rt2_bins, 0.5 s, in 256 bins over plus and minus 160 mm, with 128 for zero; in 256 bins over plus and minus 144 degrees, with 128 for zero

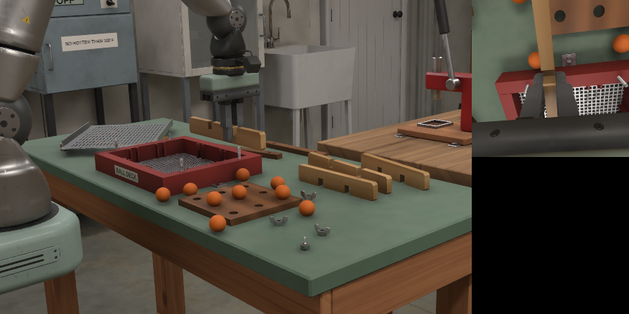R 485 -28 102, 0 0 -100, -100 3 0, 11. Base. Camera -273 -1049 369, 58 78 -24, 79 -61 -5

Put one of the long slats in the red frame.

0 90 214 124 128 128 129 255 128 128 128
